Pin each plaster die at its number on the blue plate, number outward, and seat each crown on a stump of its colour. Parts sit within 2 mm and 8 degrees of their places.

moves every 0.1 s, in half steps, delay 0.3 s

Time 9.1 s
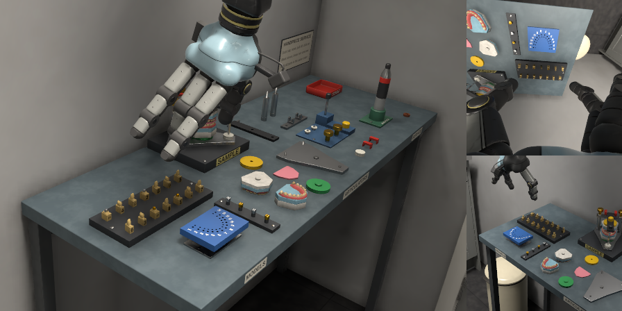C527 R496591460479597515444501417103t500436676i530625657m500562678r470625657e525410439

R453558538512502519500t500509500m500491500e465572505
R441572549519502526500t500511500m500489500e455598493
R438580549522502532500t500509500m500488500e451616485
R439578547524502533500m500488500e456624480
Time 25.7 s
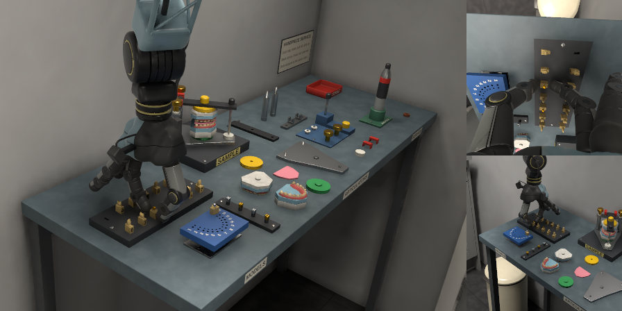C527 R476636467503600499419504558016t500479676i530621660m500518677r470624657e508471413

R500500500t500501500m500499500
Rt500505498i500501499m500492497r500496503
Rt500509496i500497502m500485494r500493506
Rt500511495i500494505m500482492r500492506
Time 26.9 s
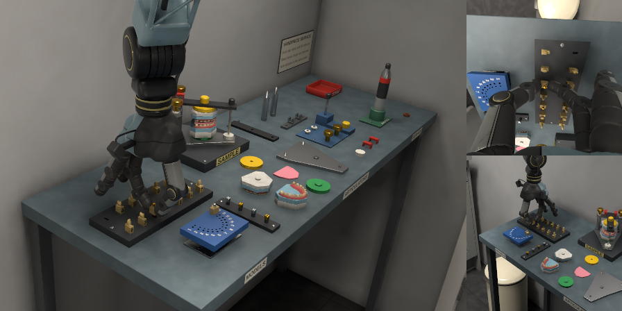C527 R476633467504600499418504557009t500483675i530604672m500515677r470607669e509468413

R528442496500434500500r500493504e507424510
R545464496500432500500e506436525
R555484494499432501500e507444539
R558496494499432501500
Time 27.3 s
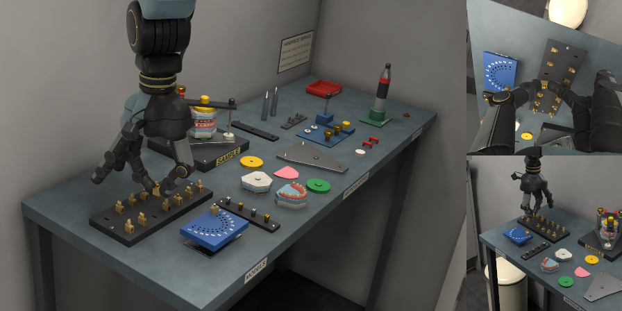C527 R479621466503600500403503525009t500483675i530605672m500515677r470598674e509454414

R558498494500432500500
R561500494500432500500
R563502494499434499500e514466593
R563506494499442499500e519474606
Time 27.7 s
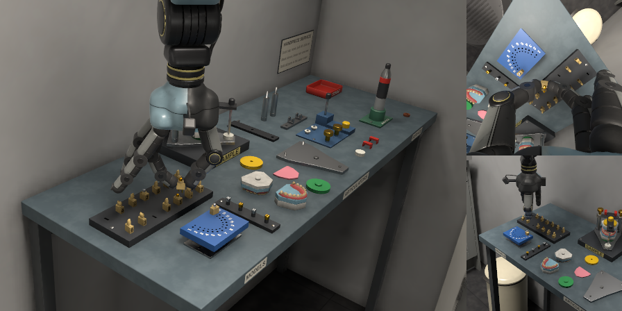C527 R490619465501600501403502476009t500483675i530605672m500515677r470595676e511443426

R562514492500452500500e522488614
R541522497499468501500e516508589
R518532501e504528551
R501534501e496532519
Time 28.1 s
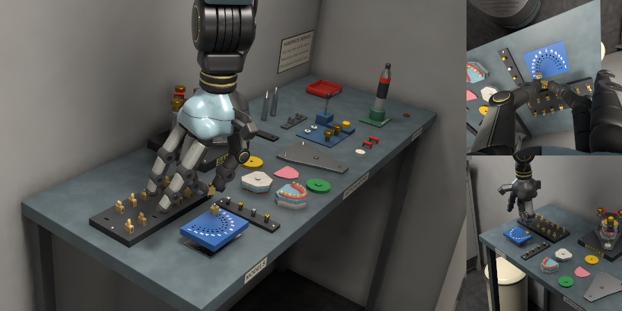C527 R504621463501600502422502438009t500483675i530605672m500515677r470595676e515437448

R497528500e495528506
R499516501e497516503
R499506501500500500500e500506506
Re500504503
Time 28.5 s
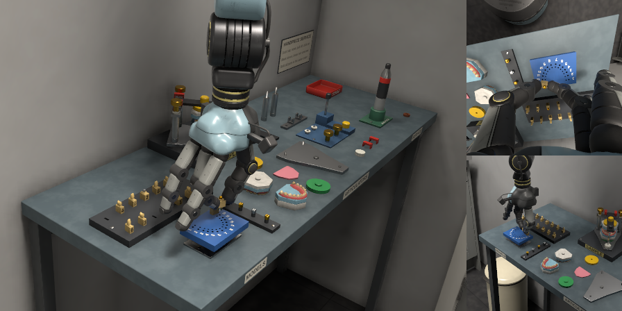C527 R506628464501600501425501433009t500483675i530605672m500515677r470595676e515443455

hold
hold
hold
R501500501
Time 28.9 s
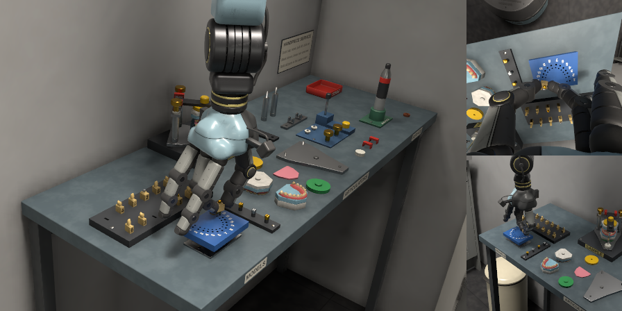C527 R505628464501600501426501433009t500483675i530605672m500515677r470595676e515444455

R502500504
R500502506
R499506504
R499508501
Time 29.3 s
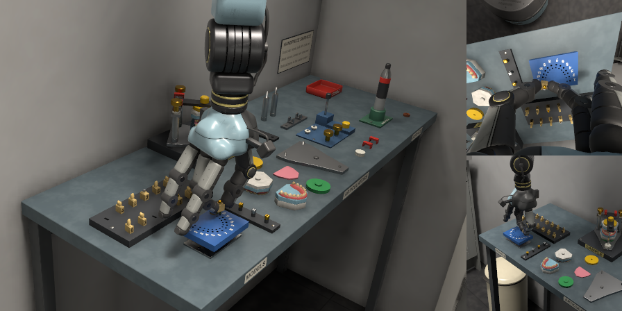C527 R506628464501600501426501433009t500483675i530605672m500515677r470595676e515444456

R500510500
R500510500
R500510500
R500506500
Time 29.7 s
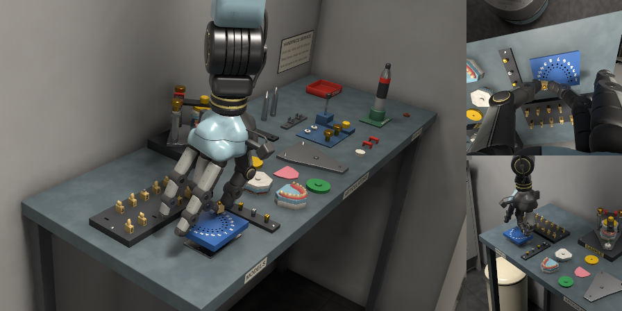C527 R505630465501600501425501433009t500483675i530605672m500515677r470595676e515446456

R500504500
hold
R500500500
hold
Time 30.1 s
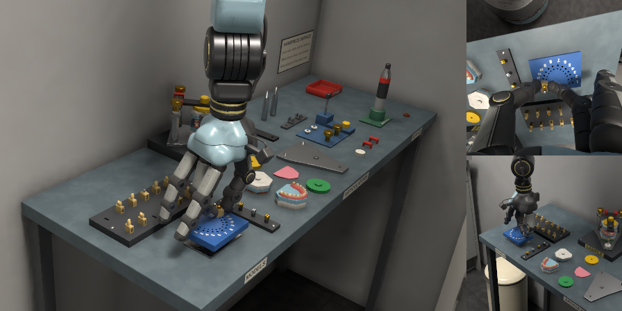C527 R505632464501600501425501433009t500483675i530605672m500515677r470595676e515447457

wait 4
Rt500509496i500502499m500485494r500499500
Rt500503499i500501499m500494498
Rt500499500i500500499m500501500r500501500
Ri500499500r500501500
R501500501t500499500
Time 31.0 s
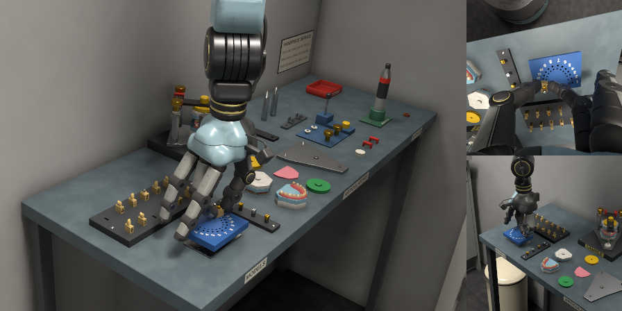C527 R505632464501600501425501433010t500483675i530606672m500516677r470594676e515447457

Rt500499500i500501500m500501500
Rt500497500m500502500
Rt500495500m500504500
Rt500495500i500498501
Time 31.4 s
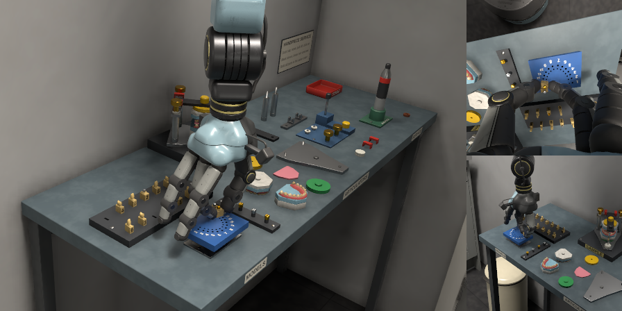C527 R505632464501600501425501433013t500481676i530606671m500518678r470596676e515447457

Ri500499501m500502500
R500496500
R500476500500502500500t500501500i500499501
R497454503500508500500t500501500i500506496r500509495
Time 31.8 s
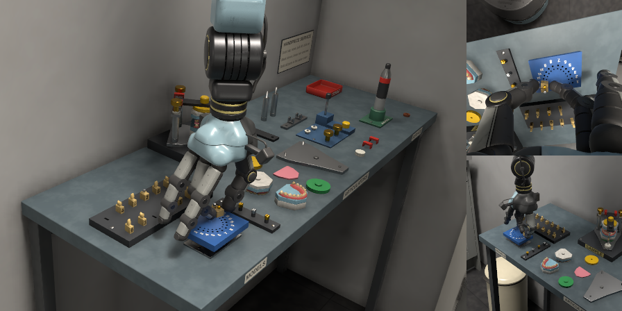C527 R505632465501600501425501433021t500477676i530605672m500521678r470596676e515447457

R480454525500530500500t500500501i500510493m500501500r500517490
R462470546500556500500t500499500i500515489r500522486
R448488555500570500500r500518488
R448498555500572500500i500506495r500513490
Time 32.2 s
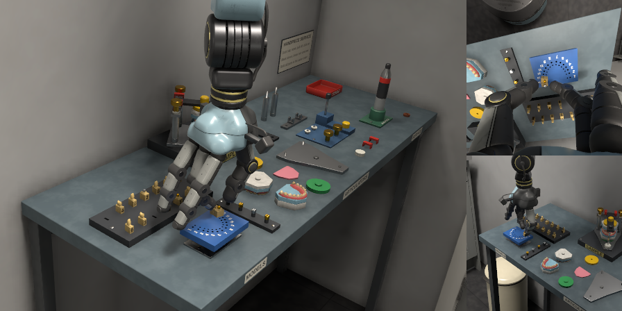C527 R504625467501600501420501441021t500477676i530609670m500521678r470603672e515441452

R452502554500572500500i500505496r500508494e482550437
R456504552500574500500i500505496e486552451
R455504551501574501500i500505496r500503498
R452506554503572500500i500505495
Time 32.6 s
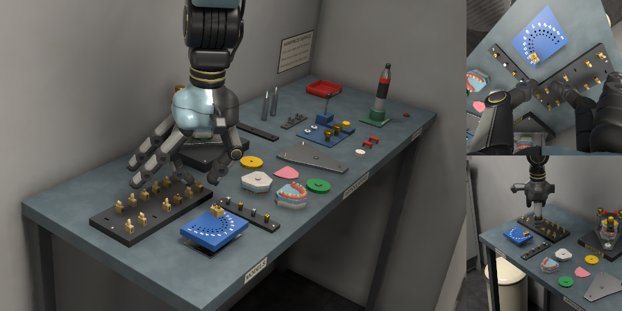C527 R493623478501600500401501488022t500476676i530618663m500522678r470622659e511448435

R451514558501570501500i500503497
R451526558501566501500r500501499e494572500
R464542541501544501500
R484554517501518501500i500505496
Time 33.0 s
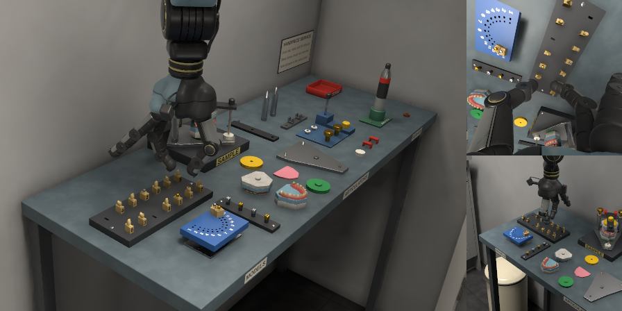C527 R483624489501600500408501540022t500476676i530621660m500522678r470623658e509459431

R497548503500504503500
R501534501i500503497
R500516500
R501506499
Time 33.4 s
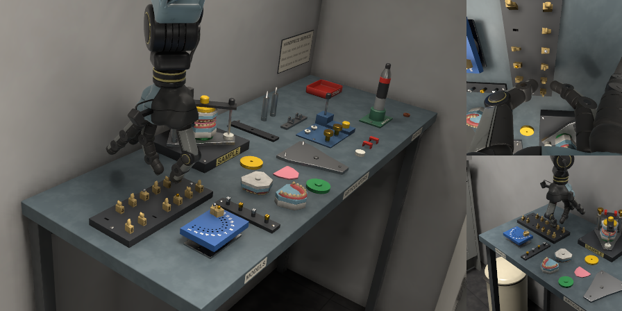C527 R478634495502600500419501558022t500476676i530624658m500522678r470623658e508472433

hold
hold
Rt500501500m500499500
R500502500t500504500m500496500
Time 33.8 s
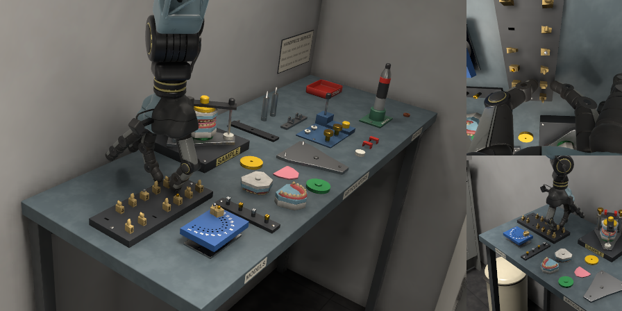C527 R478636494501600500418501558022t500476676i530625657m500522678r470623658e508474434

hold
Rt500504500m500496500
Rt500504500m500496500
Rt500504500m500496500
Rt500504500m500496500
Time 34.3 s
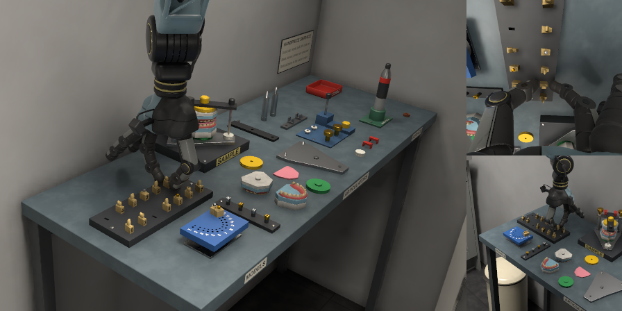C527 R478636494501600500418501558017t500479676i530625657m500519678r470623658e508474434

Rt500501499m500497499r500501499
Rt500506498i500495504m500490496r500499501
Rt500510496i500493506m500484493r500495504
R500496500t500512495i500493506m500483492r500491507
R500492500t500512495i500492506m500483493r500491507
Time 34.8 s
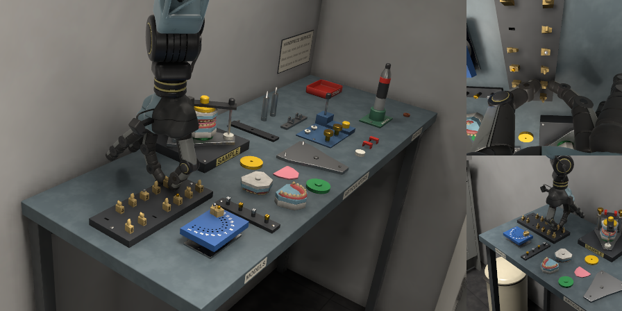C527 R478636494501600500418501558012t500481676i530625657m500516678r470623659e508474434

R500488500i500492506r500492506
R500484500i500492506r500492505
R500466500500492500500i500492505r500492505e500474486
R503448497500482500500i500492505r500492505e500456486
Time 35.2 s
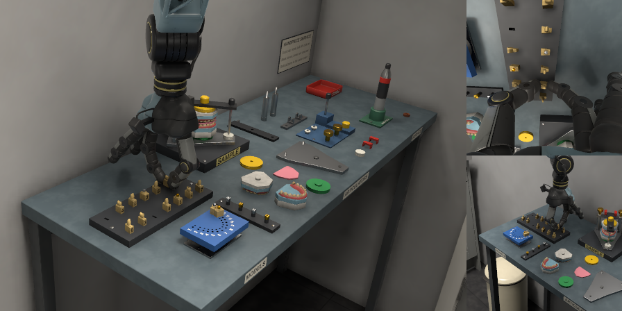C527 R478635494501600500418501558009t500482675i530616664m500514677r470614666e508472434

R516432483501462499500i500492505r500492505
R531430466501446499500i500492505
R546454448499436499500i500492504r500496502
R556482437499432499500e509438503
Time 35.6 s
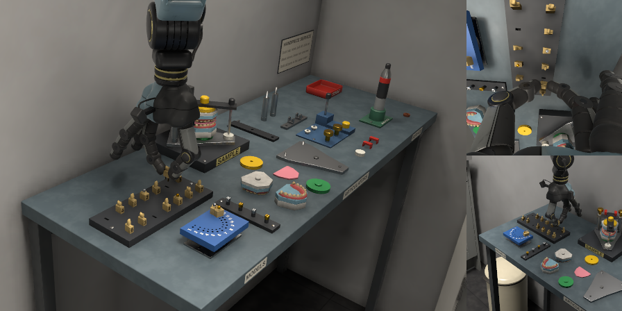C527 R479627494500600500413500550009t500482675i530606670m500514677r470605672e509463431

R559500434500430497500
R559502432500430497500i500496501r500498501
R560500430499434499500e514452535
R560500433499438499500
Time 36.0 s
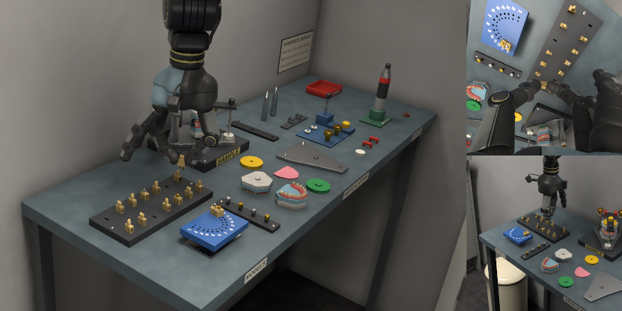C527 R489619483500600501400500505009t500482675i530598675m500514677r470600675e511447432

R557506436499446499500
R553514440499456499500
R536524462499474499500
R515534487
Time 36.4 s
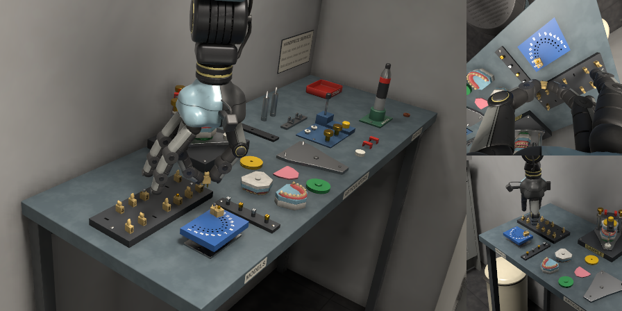C527 R501620468501600501409501459009t500482675i530594676m500514677r470598675e514438443

R501534499
R497526500500500500500
R500516503
hold
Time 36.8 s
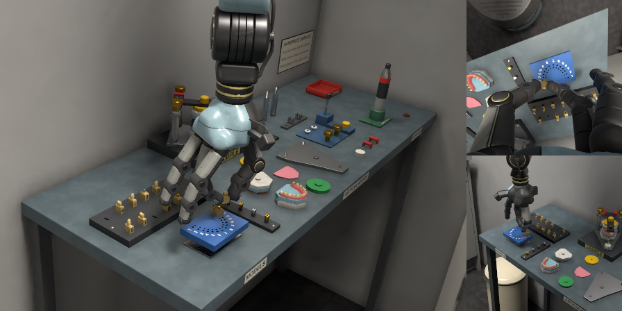C527 R507625462501600501417501445009t500482675i530594676m500514677r470598675e516442455

hold
hold
hold
hold
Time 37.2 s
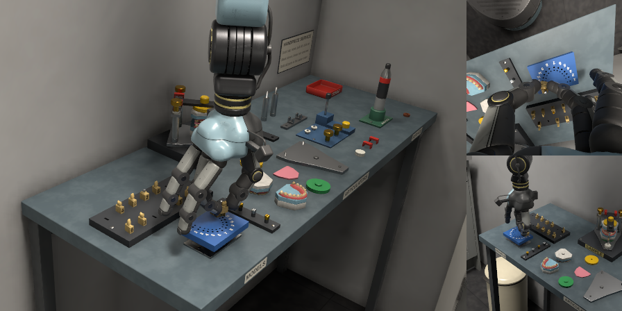C527 R507628462501600501417502445009t500482675i530594676m500514677r470598675e515444456

R499502501
R497504503
R499506504
R500508503
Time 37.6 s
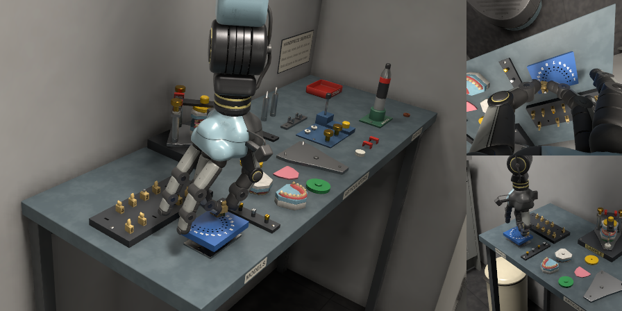C527 R507628462501600501417502445009t500482675i530594676m500514677r470598675e515444456

R501510501
R500512500
R500510500
R500506500
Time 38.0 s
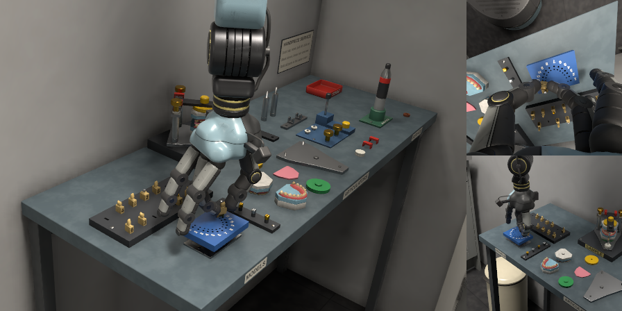C527 R506630463501600501417502445009t500482675i530594676m500514677r470598675e515445456

hold
hold
R500500500t500510497m500485494r500499500
Rt500505499m500493498
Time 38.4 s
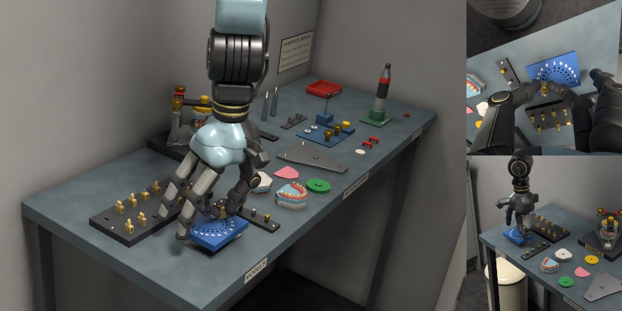C527 R506632463501600501417502445009t500482675i530594676m500514677r470598675e515447457

Rt500499500m500500501r500501500
Rm500501500r500501500
hold
Rt500499499m500501499
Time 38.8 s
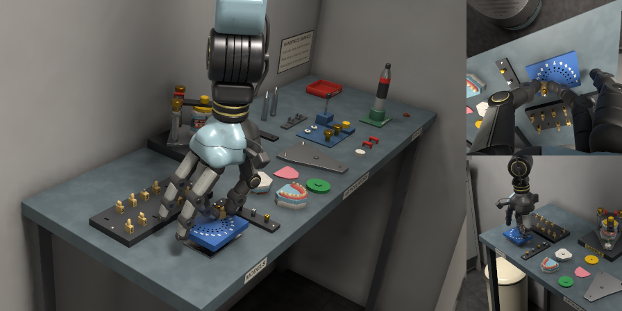C527 R506632463501600501417502445011t500481676i530594676m500515678r470597675e515447457

Rt500498500i500504498m500503500r500503498
Rt500496500m500505500
Rt500496500m500505500
Rt500496500
Rt500498500m500503500
R500480500500504500500t500501500m500501500
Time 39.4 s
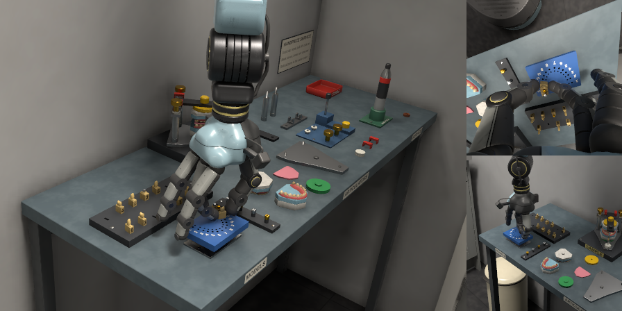C527 R506632463501600501417502445017t500478675i530597675m500519677r470601674e515447457

R500452503500508500500t500499501i500508496m500502501r500506496e499456458
R492450514500522500500t500501500i500527483m500499500r500523484e492460429
R481472526500540500500t500505499i500521487m500491498r500518488e485490414
R474490536500552497500t500500501i500515490m500500501r500515488e480516410
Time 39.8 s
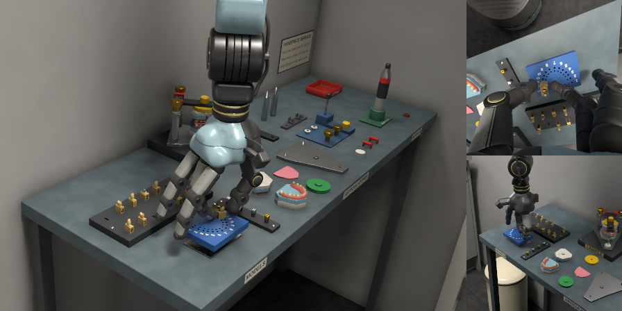C527 R506629463501600501416501446023t500476675i530598674m500522677r470601673e515443454

R472496542500558497500t500499501i500507494m500502501r500507494e482528417
R472500545501564499500r500505496e484538433
R469504545501570499500t500499500m500502500
R466504548501572499500i500503497
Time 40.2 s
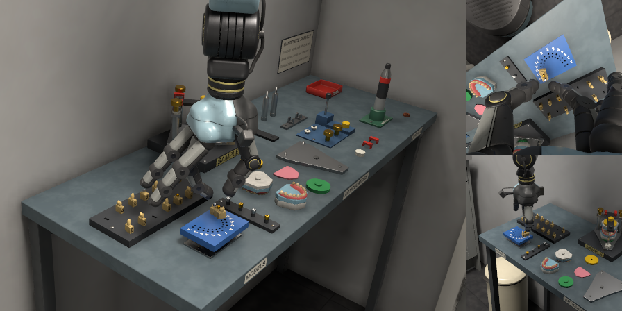C527 R502623469502600500404502474018t500477676i530621660m500519677r470621660e512443437

R466510551501572499500
R463516553500574500500e493554490
R469530548500562500500
R480550530500536500500
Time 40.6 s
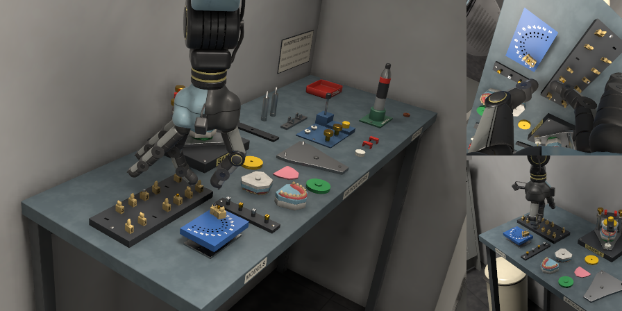C527 R495624478503600499403503524023t500476676i530622660m500522678r470625657e510452429

R492556512501514501500
R499546501501504501500
R500526500
hold
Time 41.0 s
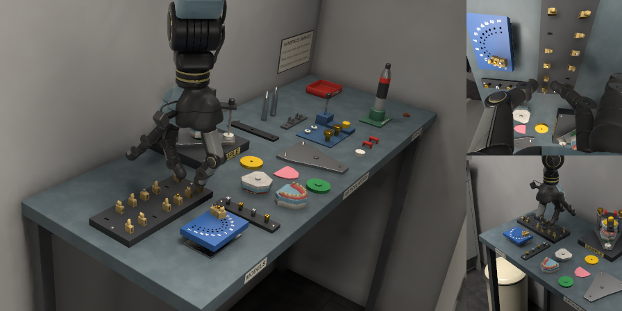C527 R490632486504600498418505557023t500476676i530622659m500522678r470625657e508466431

hold
hold
Rt500503500i500503497m500498501
Rt500505500m500496501
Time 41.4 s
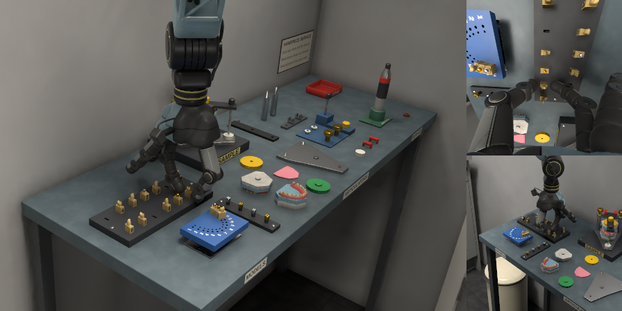C527 R489636486504600498419504558022t500476676i530622659m500521677r470625657e508468432

Rt500505500
Rt500505500i500503497m500495500
Rt500505500m500495500
Rt500505500m500495500
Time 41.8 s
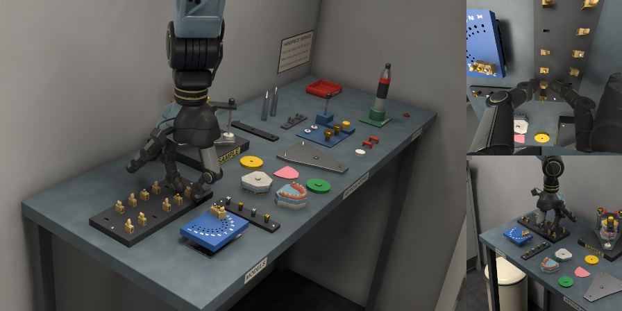C527 R489636487503600499418503558016t500479676i530622660m500519678r470625657e508468432

Rt500504499i500503497m500494498r500499501
Rt500508496i500499500m500487494r500496504
Rt500512494i500496504m500480491r500492507
Ri500493505m500481492r500491507
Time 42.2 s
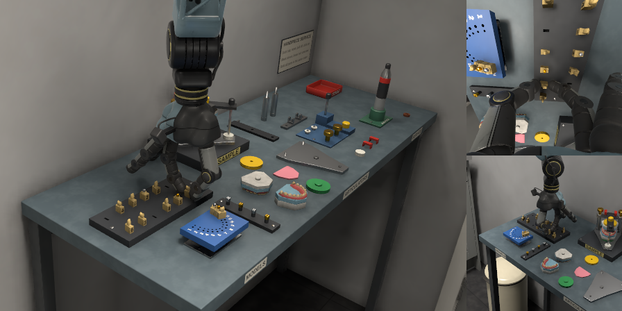C527 R489636487503600499418503558011t500482677i530621660m500517679r470625657e508468432

Rt500512495i500494505r500492507
R500494500i500493505m500481492r500492506
R500490500i500492505r500492505e500494492
R500486500r500492505
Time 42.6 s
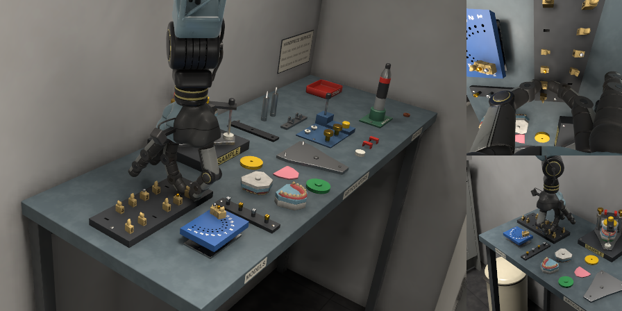C527 R490636486503600499418504558009t500483675i530613666m500516678r470616665e508468432

R500478500500496500500i500495503r500493504
R501456501500486500500i500494503r500492505
R507438493500468500500e504438493
R518430475500448500500i500495502r500494503e508418488
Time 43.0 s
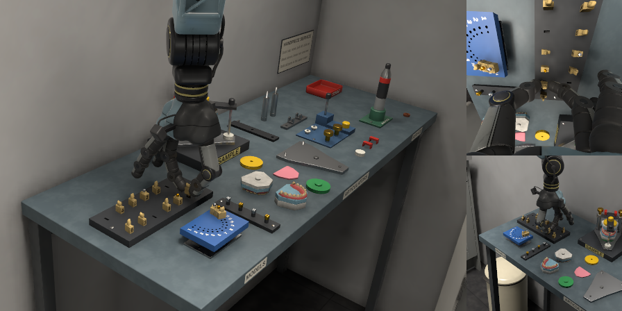C527 R489633486503600499418504557009t500483675i530605671m500515678r470607670e508466431

R530442457500434500500i500495502r500497501e511418491
R538468445500430500500i500495502e513426515
R546492436500430500500i500495502r500497501e517436549
R549500431499430501500e519446567
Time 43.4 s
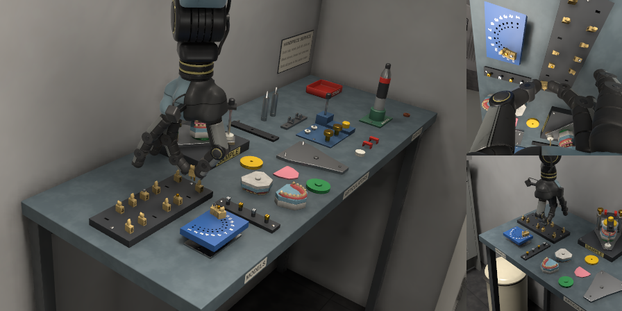C527 R493620482503600500404503526009t500483675i530599674m500515678r470599675e510450430

R549502428499432501500r500496502e521458577
R547510429499442501500e521478588
R538520442499458501500e518500589
R522532471499478499500e510522562
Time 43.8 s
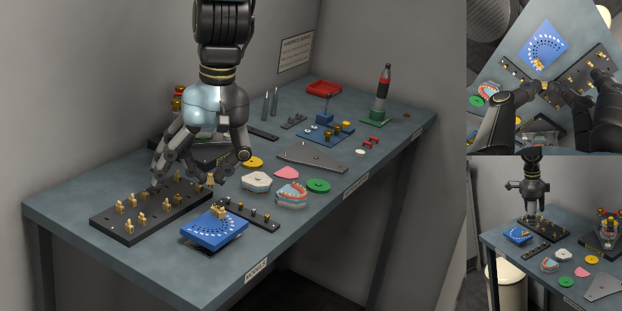C527 R503620468501600501403502476009t500483675i530595676m500515678r470596676e514438443

R508536491e501534537
R501532499e496530516
R499520504e497520509
Re500510508
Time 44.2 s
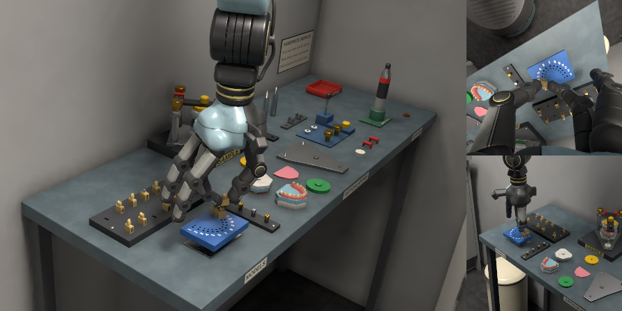C527 R508626460501600501410501457009t500483675i530594676m500515678r470595677e516441457

R500502500e500502503
R500500500e500498500
Re500500500
Re502498504
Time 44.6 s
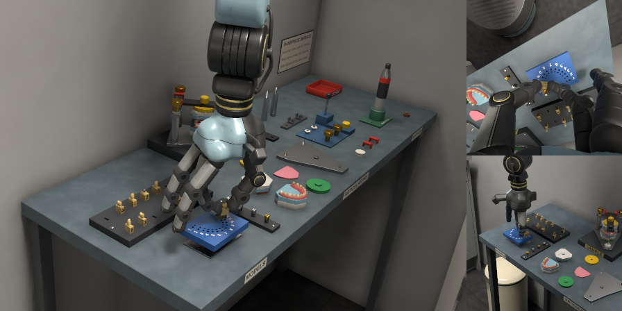C527 R507628460501600501410501457009t500483675i530594676m500515678r470595677e516443458

Re500500500
Re500500500
hold
hold
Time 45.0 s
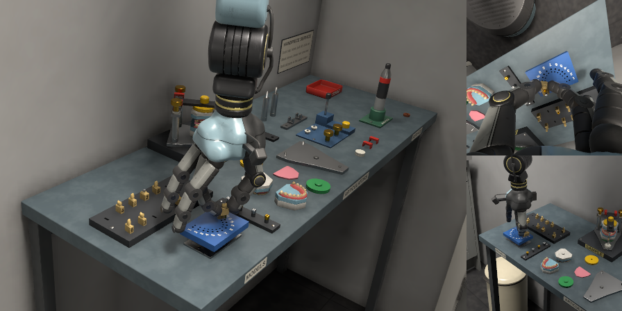C527 R507628460501600501410501457009t500483675i530594676m500515678r470595677e516443458

hold
R500502503
R500504503
R499506504
R499506504
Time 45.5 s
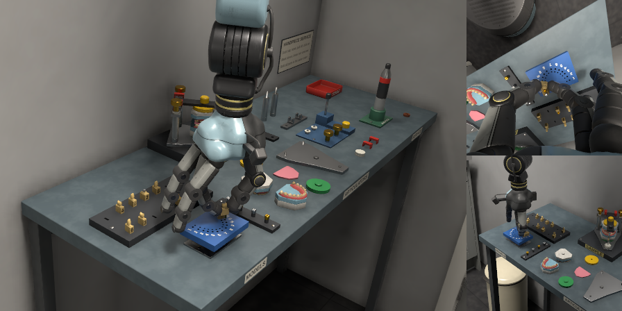C527 R507628461501600501410501457009t500483675i530594676m500515678r470595677e516443458

R499508501
R500510500
R500512500
R500508500
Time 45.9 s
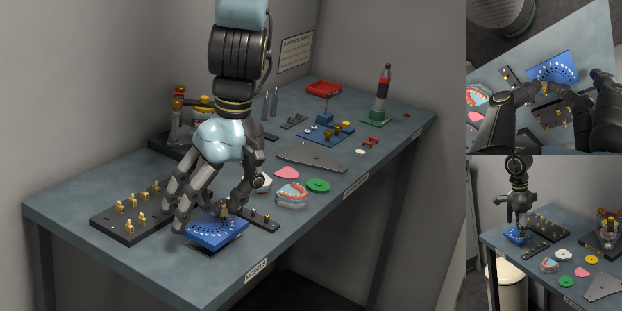C527 R507630461501600501410501457009t500483675i530594676m500515678r470595677e516445458

R500504500
hold
hold
hold
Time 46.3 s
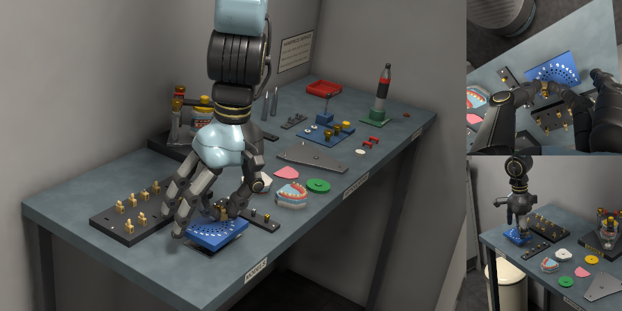C527 R507632461501600501410501457009t500483675i530594676m500515678r470595677e516447460

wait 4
Rt500510496m500484493
Rt500504499m500493498
Rt500499500m500500501
Rm500501500
R500500500t500499500
Rm500501500
